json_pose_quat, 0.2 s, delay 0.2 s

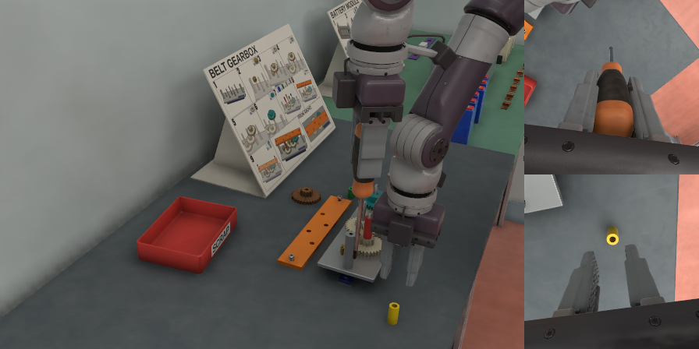R 281 244 949, 1 0 -100, -100 0 -1, 30. L 322 356 1181, 0 0 -100, -53 85 0, 30. Base. Camera 127 1055 1541, 38 -79 -47, -90 -45 2
{"right": {"position": [0.281, 0.244, 0.949], "rotation": [0.001, -0.705, 0.709, -0.004], "gripper": 0.030}, "left": {"position": [0.322, 0.356, 1.181], "rotation": [0.002, 0.275, -0.961, 0.002], "gripper": 0.030}, "base": [0.000, 0.000, 0.000]}

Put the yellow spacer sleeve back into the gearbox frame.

{"right": {"position": [0.280, 0.246, 0.923], "rotation": [0.005, -0.706, 0.708, 0.000]}, "left": {"gripper": 0.021}}
